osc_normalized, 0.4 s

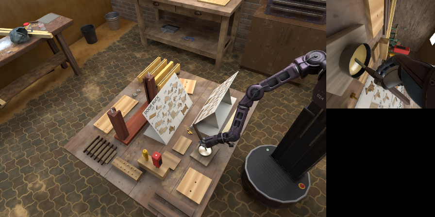R 633 -250 95, 22 -78 -59, 97 26 1, 9, tips 13 29 104, 20 51 105, 5 51 105, -8 35 48, -16 30 49. Base. Camera 1066 279 1232, -22 -60 -77, -90 44 -8

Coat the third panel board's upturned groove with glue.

[-0.038, 0.005, 0.317, 0.007, 0.014, 0.008, 1.00, 0.000, 0.000, 0.000, 0.000, 0.000, 0.000, 0.000, 0.000, 0.000, 0.000, 0.000, 0.000, 0.000, 0.000, 0.000, 0.000, 0.000, 0.000]
